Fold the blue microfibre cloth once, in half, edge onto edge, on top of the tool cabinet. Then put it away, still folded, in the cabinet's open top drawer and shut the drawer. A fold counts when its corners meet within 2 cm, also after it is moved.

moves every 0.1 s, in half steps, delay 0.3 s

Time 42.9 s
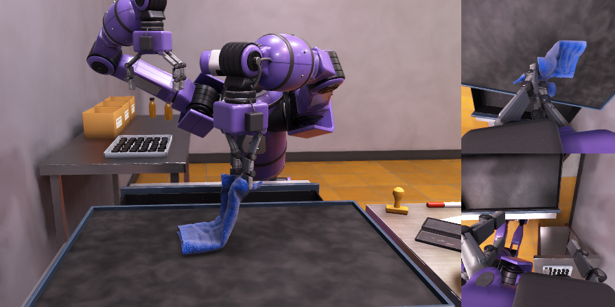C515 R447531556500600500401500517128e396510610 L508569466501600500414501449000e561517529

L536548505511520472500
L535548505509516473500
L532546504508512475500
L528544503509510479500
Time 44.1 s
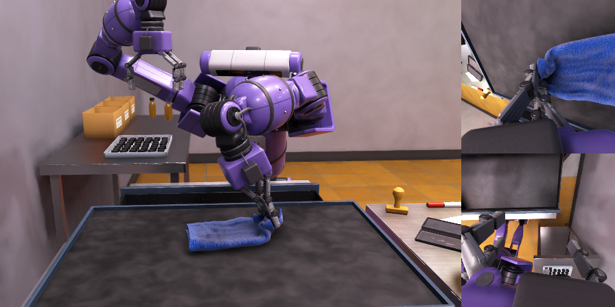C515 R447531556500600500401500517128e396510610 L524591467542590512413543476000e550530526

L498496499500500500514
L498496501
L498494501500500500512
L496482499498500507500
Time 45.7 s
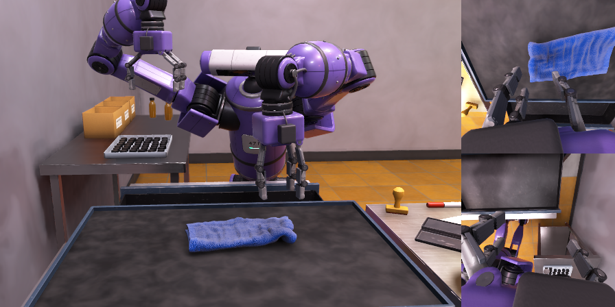C515 R447531556500600500401500517128e396510610 L529574468505600501403505474062e582516531

L488520495501512502492
L479530491499518504500
L476538490500524506488
L479542491499524504500
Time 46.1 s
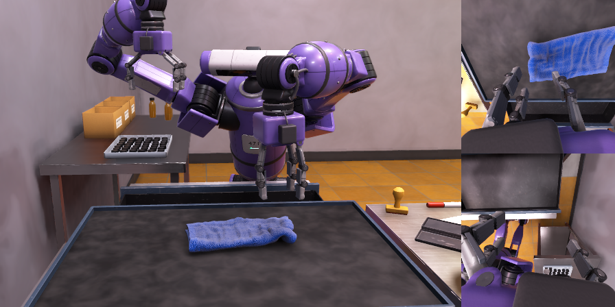C515 R447531556500600500401500517128e396510610 L528576468504600501403504477062e581517530

L483540492499518504500
L490538494499510502500
L498536492
L499530490
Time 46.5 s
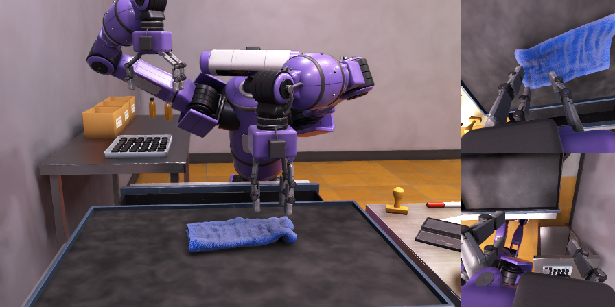C515 R447532556500600500401500517128e396510610 L523584466501600500400501493050e580523528

L500522484
L501512479e482506496
L502504477
L501498481
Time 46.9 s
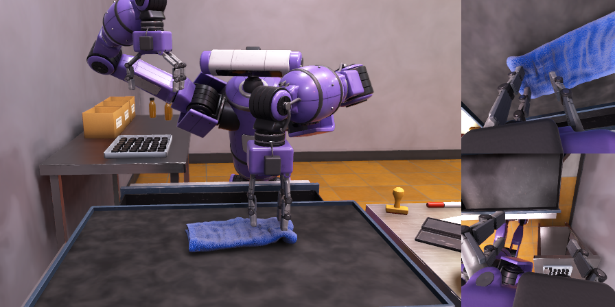C515 R447531556500600500401500517128e396510610 L523591464500600500400500496050e579527526

L500498485
L500500492
hold
hold
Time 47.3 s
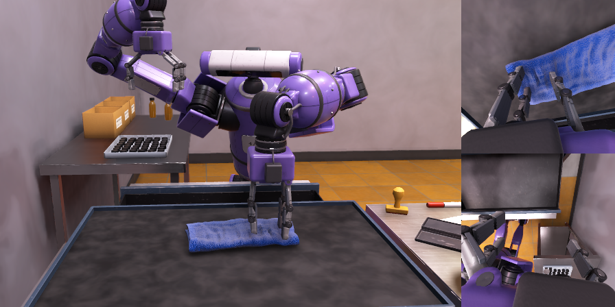C515 R447531556500600500401500517128e396510610 L523592460500600500400500496050e575528526

hold
L501490502
L501478502
L502468506498494501500
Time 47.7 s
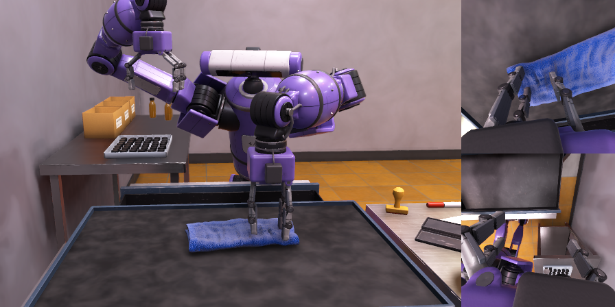C515 R447532556500600500401500517128e396510610 L523592459500600500400500496050e575528526

L504464514498482501497
L506474521494466502500
L507488527492452502495e540468516
L508496531491444505500e545468519
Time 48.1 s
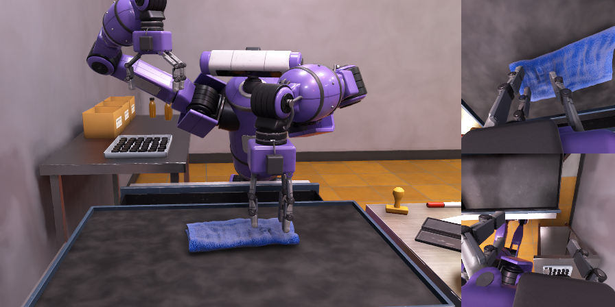C515 R447532556500600500401500517128e396510610 L523586460500600499401500490050e576524527

L506496531489442505500e543472519
L508500531491440506500e541476520
L508498531492440508495
L508498531490440509500
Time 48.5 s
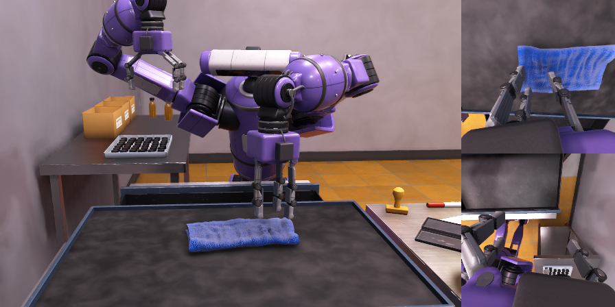C515 R447532556500600500401500517128e396510610 L525584467500600491412495452045e586518531

L509498533490440509500
L508496531491442511500e531478523
L508498531491442513495e529478523
L508502531492444515500e526482520
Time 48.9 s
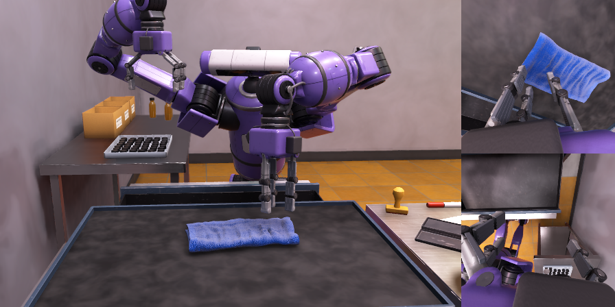C515 R447532556500600500401500517128e396510610 L527584474499598483443485419040e594513535

L507506527493448512500e521486517
L505520519496462509500e513496509
L503532510498478507500
L501538502499490502500
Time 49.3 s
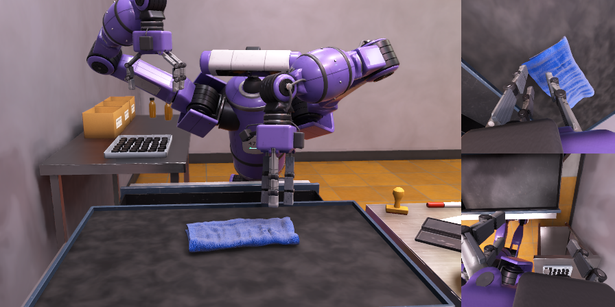C515 R447531556500600500401500517128e396510610 L528584480498597475482475405035e600509540

L502536499
L500528500
L499516498
L498508494
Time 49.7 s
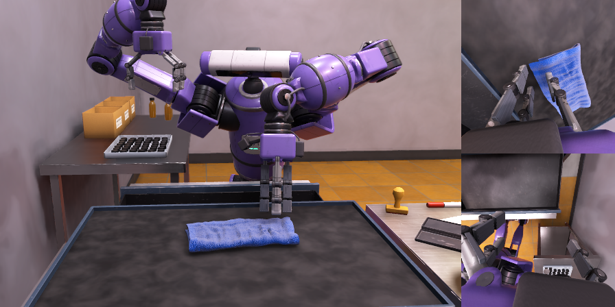C515 R447532556500600500401500517128e396510610 L529592481498596473493473404035e600511539

L499502490
L500502484
L498500478
L498502476
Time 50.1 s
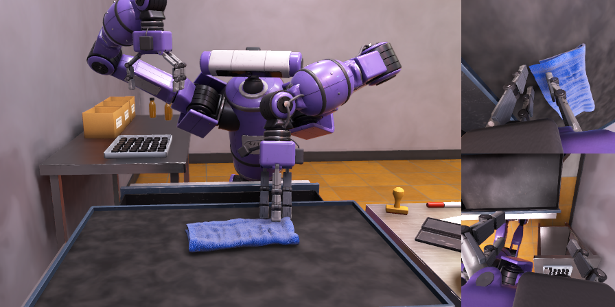C515 R447531556500600500401500517128e396510610 L529594481498596474493474404035e600512538

L498502476
L499502482
L500500484500500500511
L500500484506500500500e486500494
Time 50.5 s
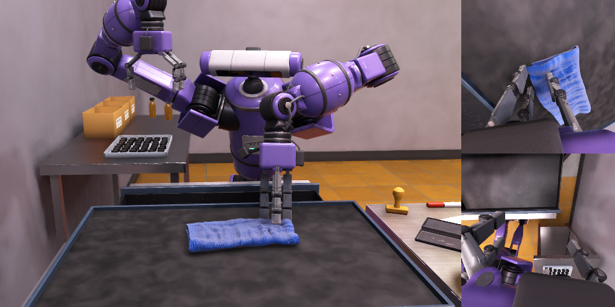C515 R447531556500600500401500517128e396510610 L528594476498597474493474404035e598514536

L500500484510500499522
L498500484510500499500
L498502486510500499533
L498502486508500500500
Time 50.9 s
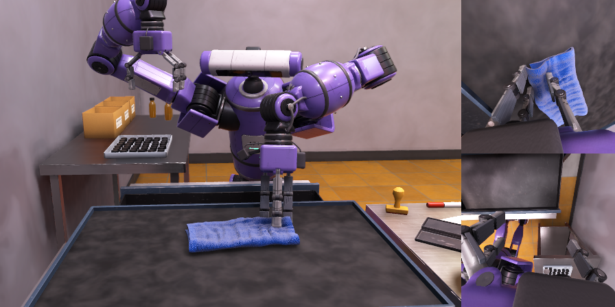C515 R447531556500600500401500517128e396510610 L528594472498598478493478403035e595514535

L498504486506500500524
L500504485506500498500
L500504485506500498515
L498504486
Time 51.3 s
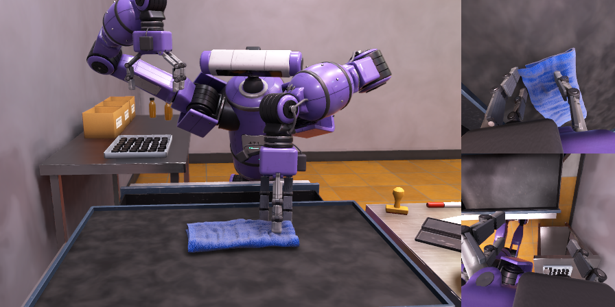C515 R447532556500600500401500517128e396510610 L528594469498599484493484402070e592516533

L498506486502500499516
L498506486502500499500
L499506488502500499500
L500504492502500499500
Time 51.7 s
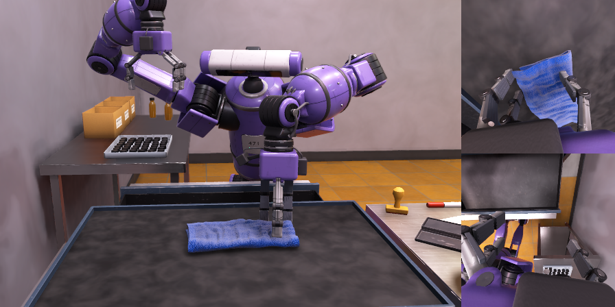C515 R447532556500600500401500517128e396510610 L528595466499599488492488401092e589519531

L501500498500498500497
L501490502
L500478506500500500492
L499464513
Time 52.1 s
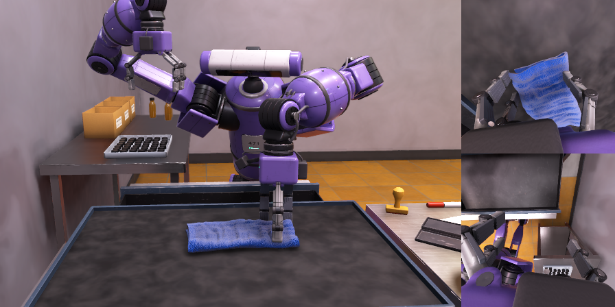C515 R447532556500600500401500517128e396510610 L527596464500599490493490401102e586520530

L501450518498500501492
L502440524e516464521
L503440526498500501493e515462523
L502452522
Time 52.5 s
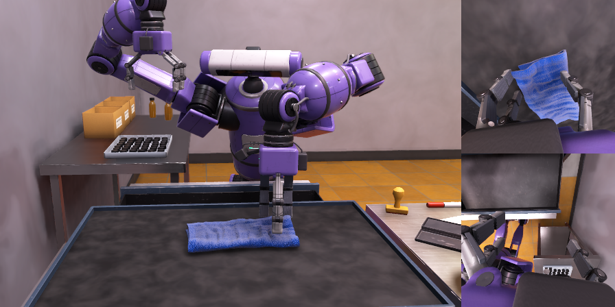C515 R447532556500600500401500517128e396510610 L528589466499599489493489401087e588517532

L502466516
L500482508500500500500
hold
hold
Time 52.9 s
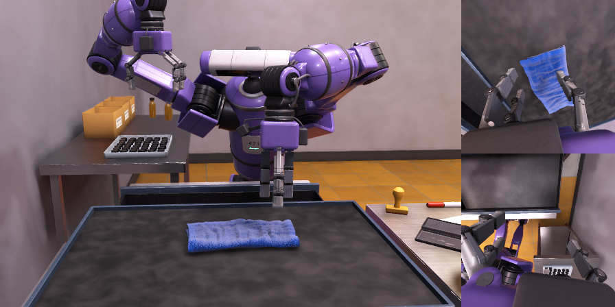C515 R447531556500600500401500517128e396510610 L528578471499599488493488401080e591511535

hold
L501508504498500499494
L500518508494500500481
L501530512490500501500
L502540514486500502471
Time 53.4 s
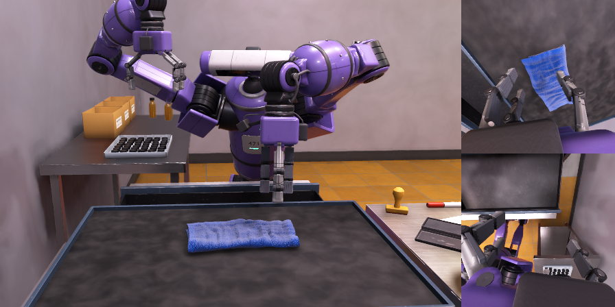C515 R447532556500600500401500517128e396510610 L528577472499599487493487401080e591510536

L502544514486500502500
L500542515490500501477
L500538508e506504500
L501532502498500501500e501506498
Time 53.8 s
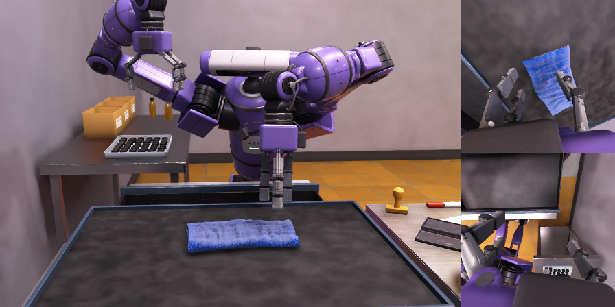C515 R447532556500600500401500517128e396510610 L528585475499598479493479403065e597511537

L499522498e501506498
L501516498e499504498
L499506496
L500502492
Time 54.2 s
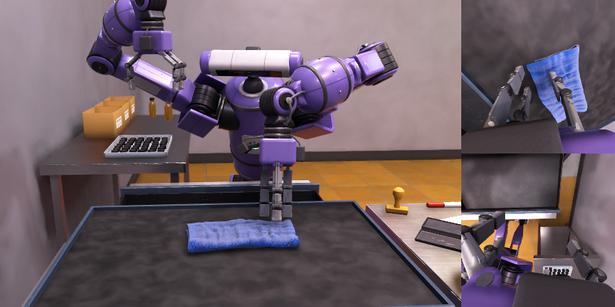C515 R447532556500600500401500517128e396510610 L528592476498597475493475403050e597513537

L498502486
L499502480
L498502478
L498502478
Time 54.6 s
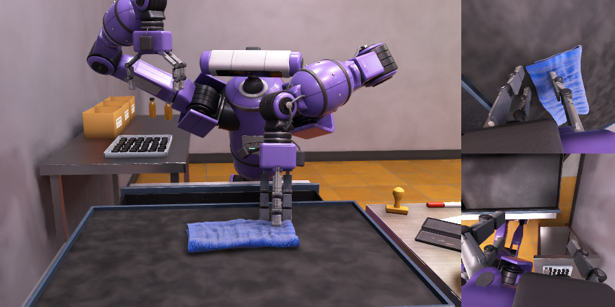C515 R447531556500600500401500517128e396510610 L528594475498597475493475403050e596513536

L500502484
L499502488
L500502492
hold
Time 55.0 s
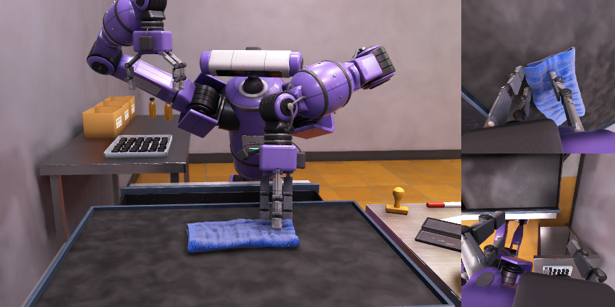C515 R447531556500600500401500517128e396510610 L528594470498597476493476403050e594515535

hold
hold
R502504493500506500500 L502500506
R506506484500512500496 L501498512
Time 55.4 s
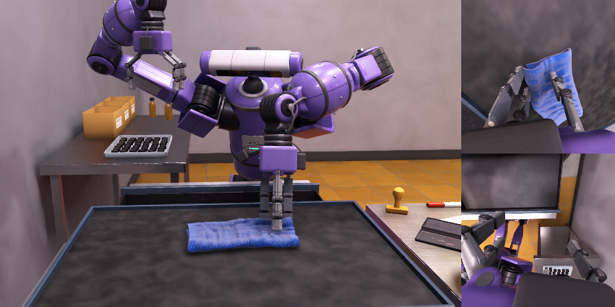C515 R447531556500600500401500517128e396510610 L528594469498597476493475403050e594515534

R510510475500520500500e505500480 L501486518
R513516463500528500492e508504467 L502470522
R518522452498540501500e509508458 L510452520500502500500
R522526442498548501496 L522442519502504499500
